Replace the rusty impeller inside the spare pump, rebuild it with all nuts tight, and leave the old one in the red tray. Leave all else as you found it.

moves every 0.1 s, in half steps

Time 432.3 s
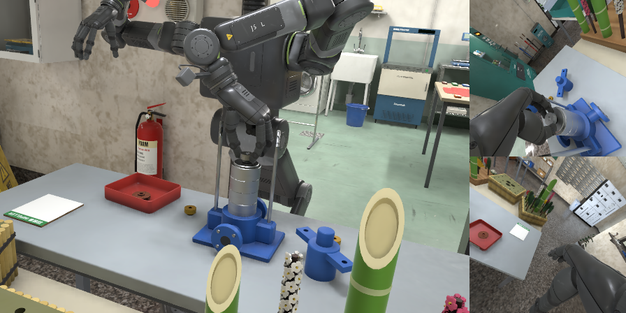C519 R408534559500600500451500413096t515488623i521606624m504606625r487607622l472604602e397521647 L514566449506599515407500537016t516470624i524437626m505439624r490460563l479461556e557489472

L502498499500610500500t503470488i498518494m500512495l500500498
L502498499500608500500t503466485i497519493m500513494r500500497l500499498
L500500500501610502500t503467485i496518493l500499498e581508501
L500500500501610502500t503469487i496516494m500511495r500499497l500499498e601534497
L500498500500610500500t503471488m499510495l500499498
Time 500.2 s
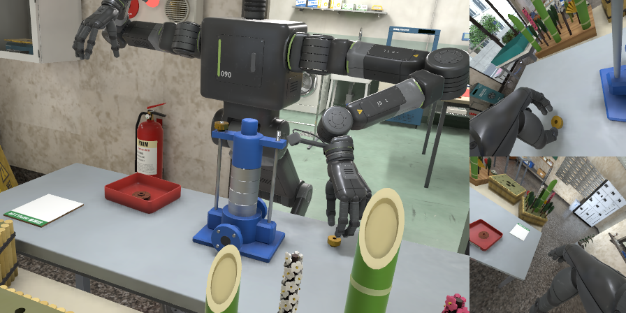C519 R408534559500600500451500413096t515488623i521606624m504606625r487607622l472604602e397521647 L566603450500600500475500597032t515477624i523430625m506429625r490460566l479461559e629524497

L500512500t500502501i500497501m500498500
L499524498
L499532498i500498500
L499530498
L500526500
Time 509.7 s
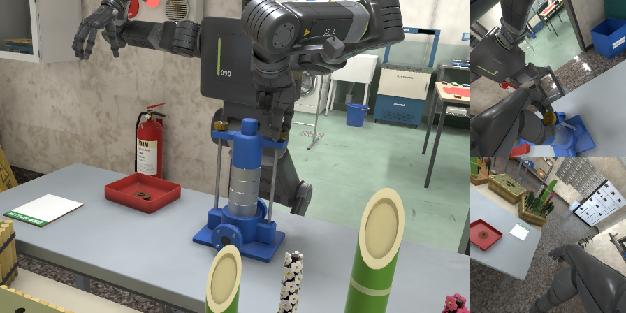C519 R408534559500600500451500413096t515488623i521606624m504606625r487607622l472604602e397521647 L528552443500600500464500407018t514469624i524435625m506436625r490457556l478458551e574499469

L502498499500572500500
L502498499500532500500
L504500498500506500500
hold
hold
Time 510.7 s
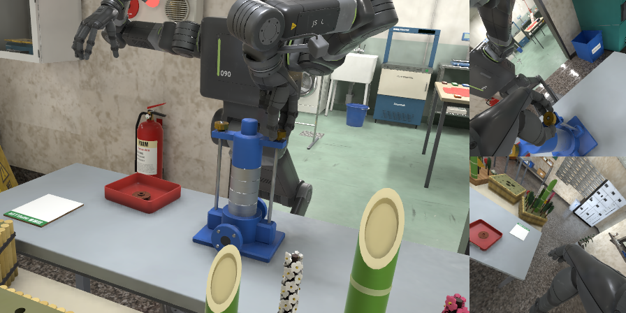C519 R408534559500600500451500413096t515488623i521606624m504606625r487607622l472604602e397521647 L528552443501600500455500410023t513472624i524433625m506434626r490457556l478458551e570494470

L500494500498404501500t501502500i500497500m500497500
L502496499501384502500t501503500i500497500m500497500e577532501
L503496501501380502500i500498500e595536508
L504496500501378502500t500502500r500501501l500501501e608540516
L503496501500378500500t501502500r500500503l501503503
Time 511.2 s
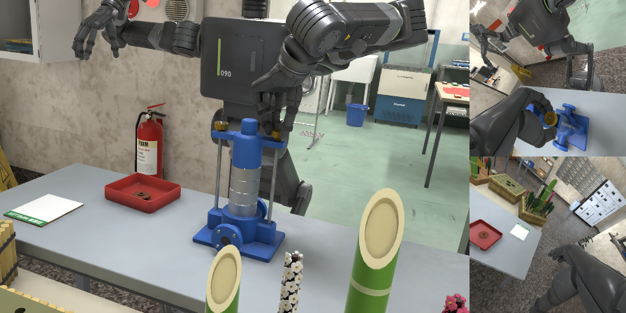C519 R408534558500600500451500413096t515488623i521606624m504606625r487607622l472604602e397521647 L528551442501600500549500413029t514475624i524430625m506430626r490458556l478458551e587499472

L501496502500380500500r500501504l500501504e612530540
L501494502499380503500r500500505l501502504
L498496501499380503500m500499500r500502505
L498498501500380500500m500498500r500501504l500500502e584506557
L498498501500388500500r500502503l500500502
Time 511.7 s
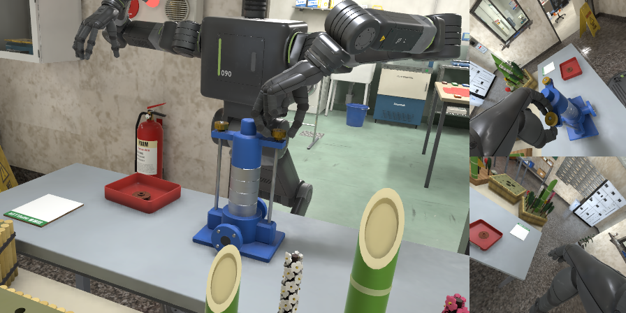C519 R408534559500600500451500413096t515488623i521606624m504606625r487607622l472604602e397521647 L529551443501600500599499485030t515476624i524430625m506430626r490459563l479461556e612504483

L498496501499398503500r500500502
L498496501499402503500r500500502l500500502
L500498500501404502500
L499498498500406500500l500500502e503506501
L499500498500404500500l501500501e488506488
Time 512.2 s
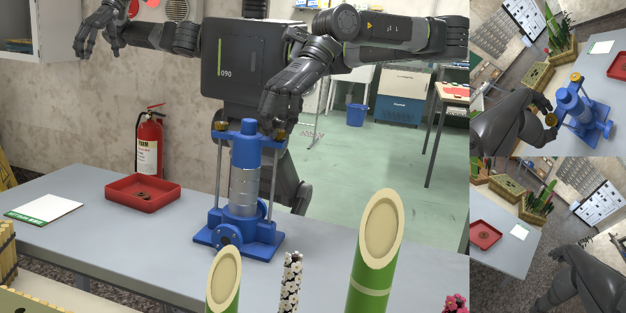C519 R408534559500600500451500413096t515488623i521606624m504606625r487607622l472604602e397521647 L529550443500600500578500563031t515476624i524430625m506430625r490459566l478461558e619505489

L498500496500402500500l501500501e473504475
L498500496500396500500
L499498498500388500500
L499498498500380500500
L499498498500380500500e397440456
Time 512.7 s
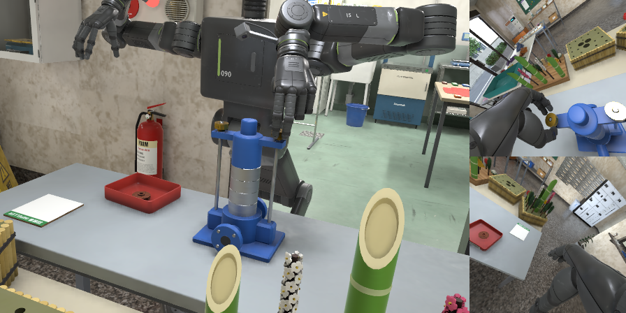C519 R408534559500600500451500413096t515488623i521606624m504606625r487607622l472604602e397522646 L528550443499600500490500599031t515476624i524430625m506430625r490459566l479461559e607501481

L499500498501378497500
L502500499501378497500e389454466
L503502501501378497500e391458476
L502502499502378499500e396456487
L502500499502378499500e407464493
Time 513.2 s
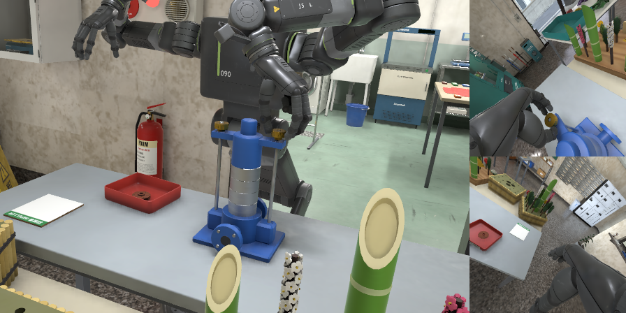C519 R408534559500600500451500413096t515488623i521606624m504606625r487607622l472604602e397521646 L529551443499600500410500543031t515476624i524430625m506430625r490459566l479461559e582489474

L502502499502378499500e418472497
L503502501499404498500
L500500500499448498500e470492500
L503500501500484500500
hold
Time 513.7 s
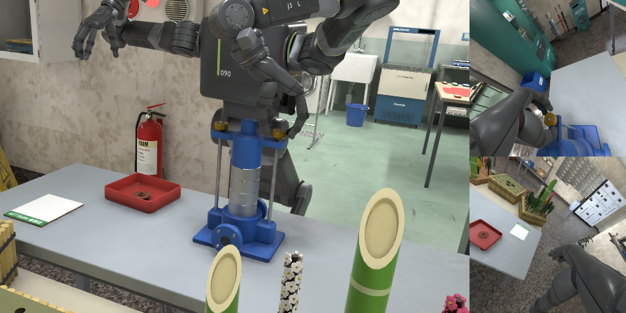C519 R408534558500600500451500413096t515488623i521606624m504606625r487607622l472604602e397521647 L528551443501600500400501491031t515476624i524430625m506430625r490459566l479461559e570485474

hold
L502500499t500498500i500503500m500503500
Lt500496500i500505500m500505500
L502500499500502500500m500505500
L502500499500508500500t500497500i500505500m500505500
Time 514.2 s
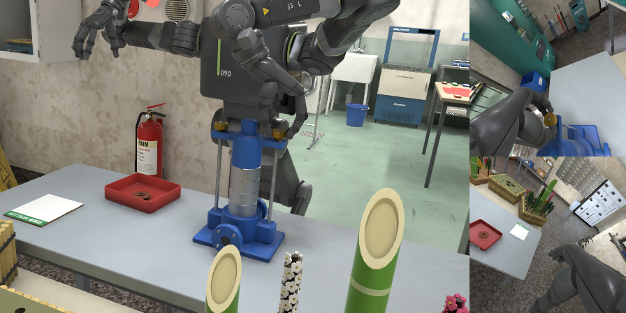C519 R408534559500600500451500413096t515488623i521606624m504606625r487607622l472604602e397521647 L528551443500600500400500492023t515473624i524434625m506435625r490459566l479461559e570485474

L502500499500524500500t501500500i500501500m500501500
L502498499500544500500t501494499i499503499m500503499r500500499
L502498499500574500500t501487496i499505498m500505497r500500497l500500497
L502500499501600502500t501482495i499508498m500508497e556488517
L502500499501616502500t499487497i499505499m500506498r500500497
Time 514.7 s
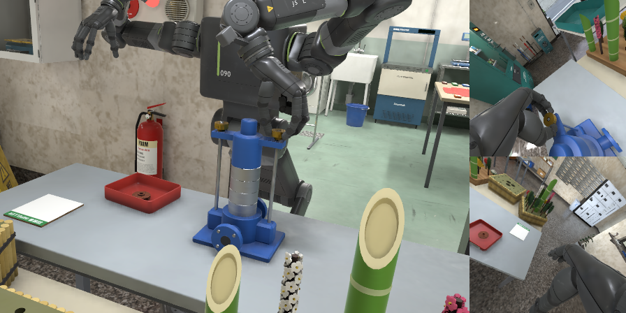C519 R408534559500600500451500413096t515488623i521606624m504606625r487607622l472604602e397521647 L528551443500600500411500546019t517471624i524437625m506436625r490459563l479460557e577484475

L504498500500618500500t499486496m500507497r500500497l501499498
L502498499500618500500t499484495i499506498m499508497l501499498
L502500499500618500500t499482494i499507497m499509496r500500497l501499498e615550521
L504500498500618500500r500500497l500500498
L504500498501618502500t498481494i499509498m500511496l500500498
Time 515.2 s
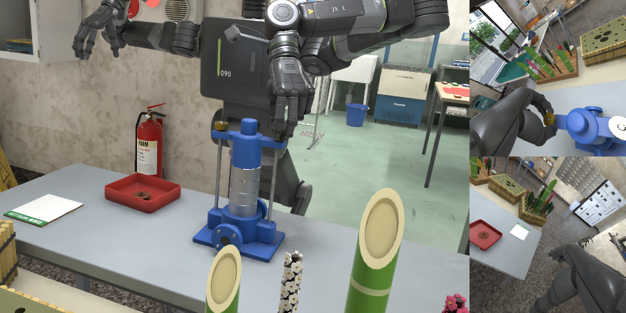C519 R408534559500600500451500413096t515488623i521606624m504606625r487607622l472604602e397521647 L528552443501600500491500600018t517471624i524437624m506436625r490459559l479459554e601492480

L504498498501616502500r500499497l500500498e600562543
L504498498499610503500
L502500499498604501500
L501500497501600502500r499499499l500499499
L503500497503596501500
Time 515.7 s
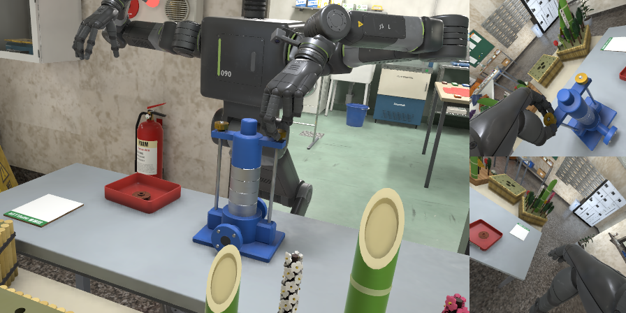C519 R408534559500600500451500413096t515488623i521606624m504606625r487607622l472604602e397521647 L528551443501600500572500569018t516470624i524438625m506436625r490458557l479459552e618505488

L503500497503594501500
L501500497501594502500e492526486
L501500497501598502500
L503500497503604501500e458518460
L501500497502610499500t497481494r500499499
